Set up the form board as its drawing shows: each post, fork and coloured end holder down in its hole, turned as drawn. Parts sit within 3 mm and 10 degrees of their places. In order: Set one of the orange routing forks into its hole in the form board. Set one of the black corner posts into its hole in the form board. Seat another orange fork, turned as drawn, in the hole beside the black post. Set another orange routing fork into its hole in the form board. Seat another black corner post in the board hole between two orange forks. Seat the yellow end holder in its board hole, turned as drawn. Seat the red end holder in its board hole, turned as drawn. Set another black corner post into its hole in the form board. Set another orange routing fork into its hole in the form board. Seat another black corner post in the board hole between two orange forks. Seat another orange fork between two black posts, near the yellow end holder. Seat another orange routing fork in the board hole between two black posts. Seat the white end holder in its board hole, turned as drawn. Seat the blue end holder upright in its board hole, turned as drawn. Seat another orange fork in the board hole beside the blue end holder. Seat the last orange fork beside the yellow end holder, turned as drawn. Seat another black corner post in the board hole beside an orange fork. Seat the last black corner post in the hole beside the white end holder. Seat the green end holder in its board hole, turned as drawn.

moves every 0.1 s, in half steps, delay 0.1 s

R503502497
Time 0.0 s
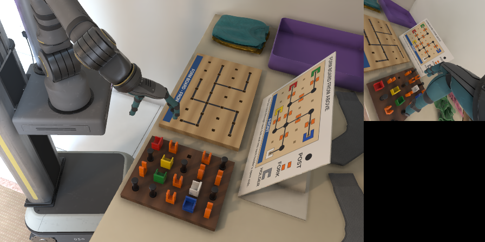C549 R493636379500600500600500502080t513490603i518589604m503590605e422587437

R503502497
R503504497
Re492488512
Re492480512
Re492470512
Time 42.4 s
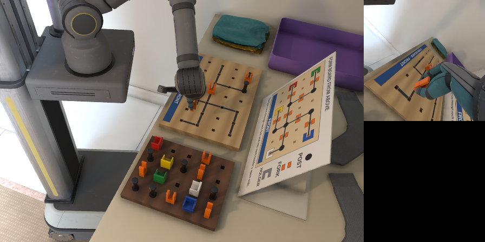C549 R521673425500600500534500594009t512528604i518549606m504551605e496582458

R560502624t503514496e455482573
R559502625e456486565
R559502625e457492561
R559502625e461496557
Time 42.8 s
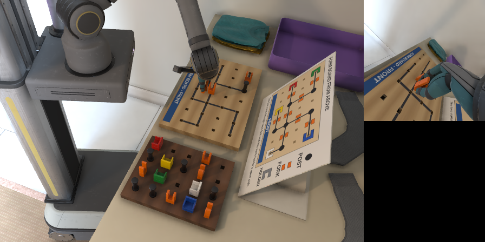C549 R531673446500600500534500594009t512528605i519549606m504551605e490580469

R559502625e467504554
R559504622500502500500
R557508621
R552528608
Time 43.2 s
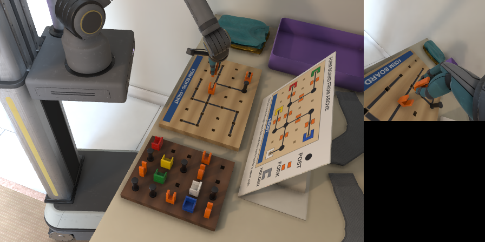C549 R541674466500600500534500594009t512528605i519549606m504551605e485580477

R543548592501500499500
R528562558
R514560529e512544519
R505548507
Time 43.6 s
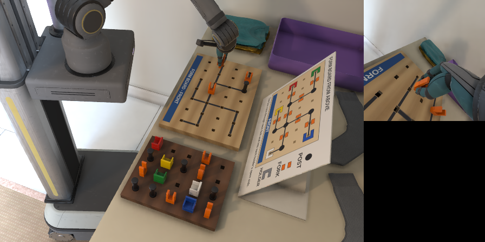C549 R548679483500600500534501594009t512528605i519549606m504551605e486586481

R500536497
R500522497
hold
R500504497
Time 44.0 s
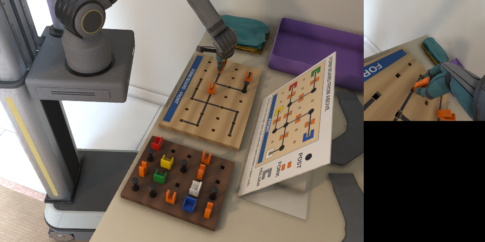C549 R549686484500600500534500594009t512528605i519549606m504551605e488590482

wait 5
R499500499
hold
hold
hold
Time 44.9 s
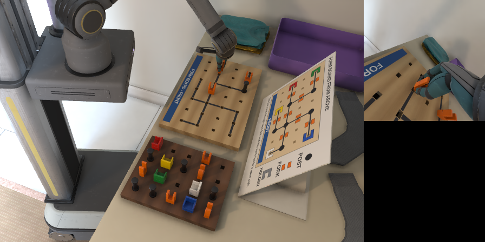C549 R549686484500600500534500594009t512528605i519549606m504551605e488590482

R500502497500502500500
R501506499500510500500
R501510499501518499500
R501514499501518499500
R500516497
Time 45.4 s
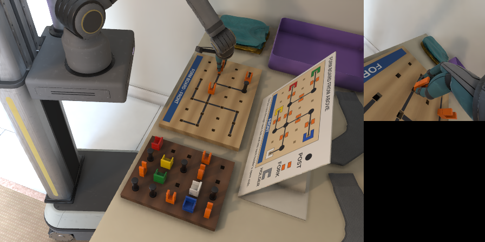C549 R549686484500600500538500592009t512528605i519549606m504551605e487590482

R500516497
R499514499
R500514500
R500514497
